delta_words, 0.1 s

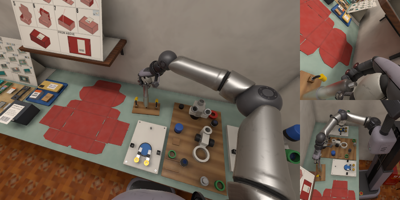R -24 464 428, 0 100 0, -85 0 53, 18, tips 13 23 105, 20 52 106, 6 53 106, -9 36 47. Base. Camera 682, 0 81 59, 100 0 0

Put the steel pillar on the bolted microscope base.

R right 1 up 18 near 6 ccw 9 close 15t502522493i498488495m498489495r500500500 B500500500
